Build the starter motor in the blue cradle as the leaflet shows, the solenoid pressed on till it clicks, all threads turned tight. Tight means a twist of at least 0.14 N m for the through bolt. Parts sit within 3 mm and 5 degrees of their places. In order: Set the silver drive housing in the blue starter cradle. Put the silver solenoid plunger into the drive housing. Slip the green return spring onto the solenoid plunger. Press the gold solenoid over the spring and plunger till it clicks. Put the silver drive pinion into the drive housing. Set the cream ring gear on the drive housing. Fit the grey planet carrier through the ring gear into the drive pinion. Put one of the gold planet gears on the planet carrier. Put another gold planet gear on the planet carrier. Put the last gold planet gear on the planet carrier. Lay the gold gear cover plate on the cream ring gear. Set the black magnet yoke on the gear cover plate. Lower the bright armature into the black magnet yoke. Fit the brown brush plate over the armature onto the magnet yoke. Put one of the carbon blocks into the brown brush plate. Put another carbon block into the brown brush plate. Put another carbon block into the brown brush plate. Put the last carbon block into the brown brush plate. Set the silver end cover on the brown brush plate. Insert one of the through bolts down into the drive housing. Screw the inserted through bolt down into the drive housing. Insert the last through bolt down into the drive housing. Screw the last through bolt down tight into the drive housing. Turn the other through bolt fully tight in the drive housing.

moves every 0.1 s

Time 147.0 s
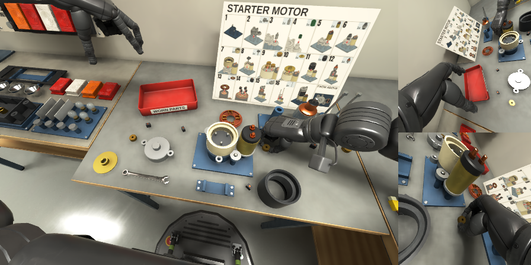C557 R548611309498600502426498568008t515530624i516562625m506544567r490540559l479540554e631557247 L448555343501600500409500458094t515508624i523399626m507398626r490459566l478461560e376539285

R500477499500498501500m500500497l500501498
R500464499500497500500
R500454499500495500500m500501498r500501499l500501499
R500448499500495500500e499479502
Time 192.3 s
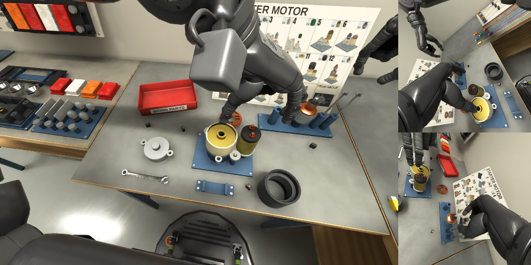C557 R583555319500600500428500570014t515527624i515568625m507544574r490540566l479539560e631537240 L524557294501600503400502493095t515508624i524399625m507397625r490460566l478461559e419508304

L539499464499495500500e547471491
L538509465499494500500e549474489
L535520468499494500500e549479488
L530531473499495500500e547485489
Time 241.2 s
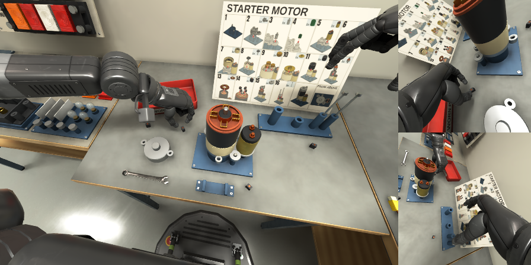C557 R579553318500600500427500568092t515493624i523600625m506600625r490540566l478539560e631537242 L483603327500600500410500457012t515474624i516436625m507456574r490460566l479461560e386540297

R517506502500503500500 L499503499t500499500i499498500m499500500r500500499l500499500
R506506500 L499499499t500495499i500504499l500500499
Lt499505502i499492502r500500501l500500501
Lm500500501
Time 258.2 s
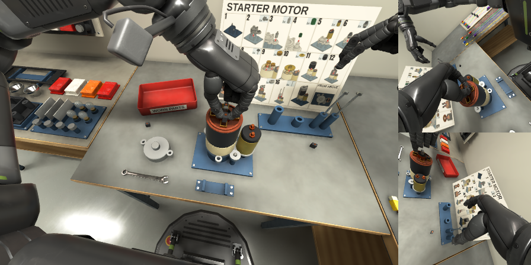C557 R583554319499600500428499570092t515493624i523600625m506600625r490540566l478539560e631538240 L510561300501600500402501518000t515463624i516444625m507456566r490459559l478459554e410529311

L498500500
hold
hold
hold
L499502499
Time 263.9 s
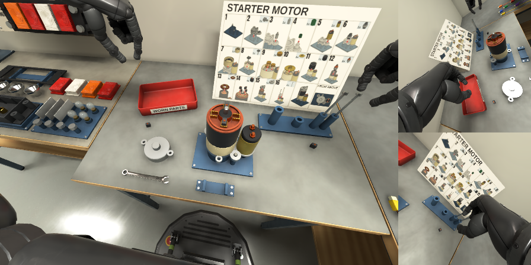C557 R584562312500600500499500600015t515525624i515567626m507544575r490540566l478539560e633539231 L456552337502600499406501467007t515469625i515438626m506456574r490460566l479461560e379538288

R501522492500519500500t500506499i500493498m500500498r500500499l501500499 L471504519501491501500
R501530493500519500500t500502500i500500499m500500499r499500500l501500500 L483508510500494501500
R501535495500519500500i500501500 L494507503
R500537498500519500500r500500501
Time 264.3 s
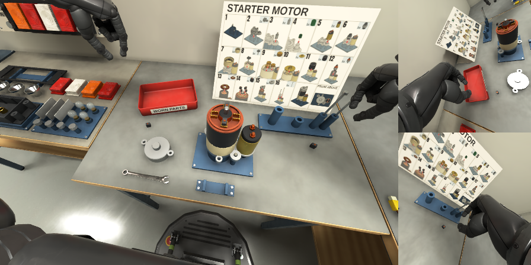C557 R584573310500600500526500597011t515528624i515564625m507544574r490540566l479539560e634542231 L448554342501600500409500459007t515469625i515438626m506456574r490460566l479461560e377540285

R500538499500520500500
R500537500500520500500e498503516
R500537499500519500500e496502518
R499536499500519500500e496502520
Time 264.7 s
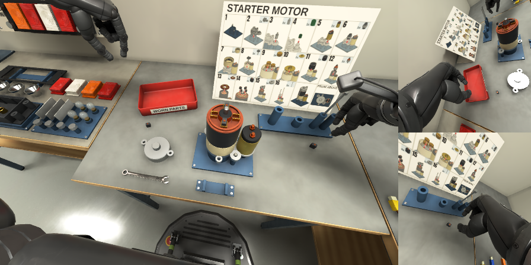C557 R585589310500600500552500586012t515528624i515566626m507544574r490540566l479539560e633543237 L448554342500600500409500459007t515469625i515438626m506456574r490460566l479461560e377540285

R499536499500518500500
R500532499500517500500
R500525499500513500500
R500515499500509500500
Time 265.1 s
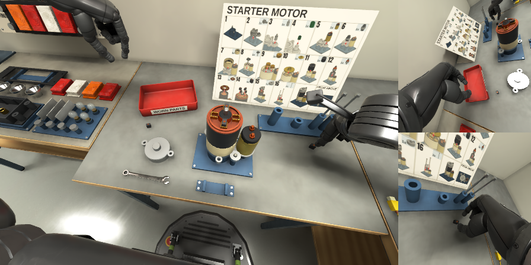C557 R584603310500600500570500572012t515528624i515566626m507544574r490540566l479539560e631547246 L448555343500600500409500459007t515469625i515438626m506456574r490460566l479461560e377540286

R500506499
R500502499
hold
hold
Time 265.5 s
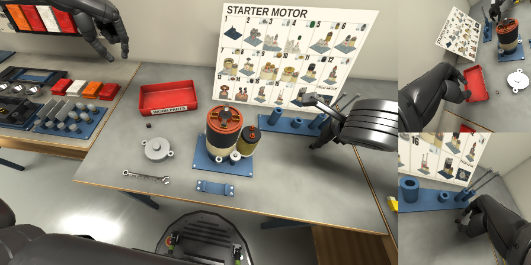C557 R584605310500600500572500569012t515528624i515566626m507544574r490540566l479539560e631547247 L448555343500600500409500459007t515469625i515438626m506456574r490460566l479461560e377540286

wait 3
R501498499
hold
R501499499
hold
hold
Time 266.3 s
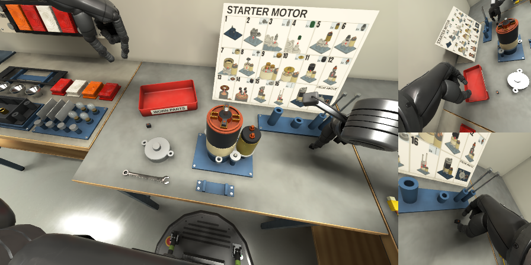C557 R585605310500600500572500569012t515528624i515566626m507544574r490540566l479539560e631547247 L448555343500600500409500459007t515469625i515438626m506456574r490460566l479461560e377540286

hold
R500500499500497500500
R499501499500494500500
R499503499500490500500
R500504499501487500500
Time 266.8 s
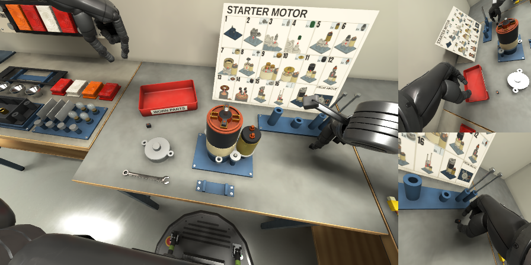C557 R584606310500600500567500575012t515528624i515566626m507544574r490540566l479539560e631548245 L448555343500600500409500459007t515469625i515438626m506456574r490460566l479461560e377540286

R500507498501487500500
R500509498500490500500
R500510499500495500500
R500509500
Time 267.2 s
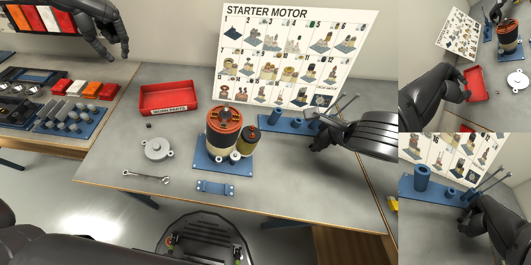C557 R584610310500600500556500583012t515528624i515566626m507544574r490540566l479539560e633550241 L448555343500600500409500459007t515469625i515438626m506456574r490460566l479461560e377540286

hold
R499502499
hold
R500499499
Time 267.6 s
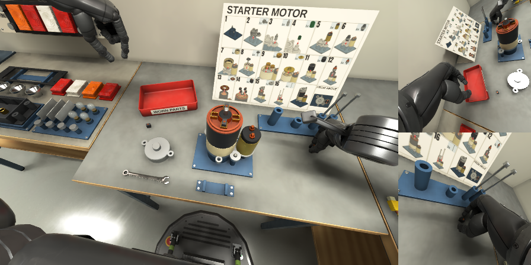C557 R584611310500600500556500583012t515528624i515566626m507544574r490540566l479539560e633551241 L448555343500600500409500459007t515469625i515438626m506456574r490460566l479461560e377540286

hold
Rt500505500i500495500
R500499499
Rt500505500i500494500
Rt500505500i501494500
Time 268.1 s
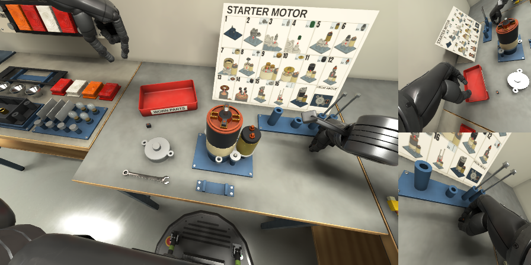C557 R584611310500600500556500583004t515533624i515560626m507544574r490540566l479539560e633551241 L448555343500600500409500459007t515469625i515438626m506456574r490460566l479461560e377540286

Rt500504500i501494500
Rt500504500i501494500
hold
Rt500504499i500495498r500500499l500500499
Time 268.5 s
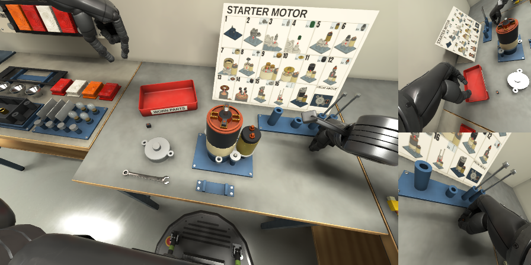C557 R584611310500600500556500583000t515535625i516556626m507544574r490540566l479539560e633551241 L448555343500600500409500459007t515469625i515438626m506456574r490460566l479461560e377540286

Rt501506498i501494497m500500497r500500497l500500497
Rt501508498i501493498
Rm500500497r500500497
Ri501492498m500500497r500500497l501500498
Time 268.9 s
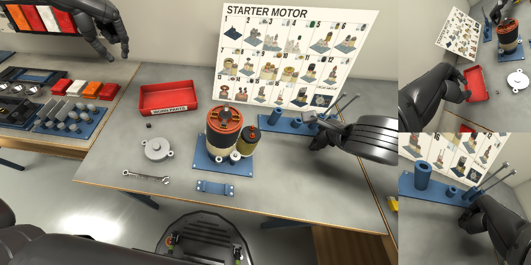C557 R584611310500600500556500583000t515536625i516556626m507544571r490540563l479539557e633551241 L448555343500600500409500459007t515469625i515438626m506456574r490460566l479461560e377540286

Rm500500497l501501498
hold
Rm500500497r500501498l500501498
hold
hold
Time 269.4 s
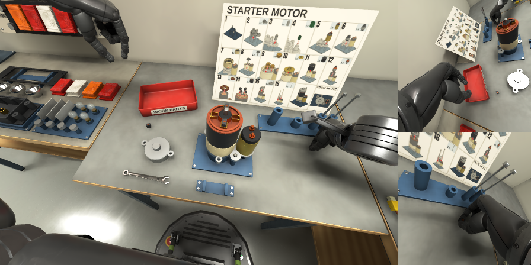C557 R584611310500600500556500583000t515536625i516555626m507544566r490541560l479540554e633551241 L448555343500600500409500459007t515469625i515438626m506456574r490460566l479461560e377540286

R496488499500498500500
R490477498500497500500e499489504
R476469498500496500500 Le501500500
R463467497500494500500 L500499499
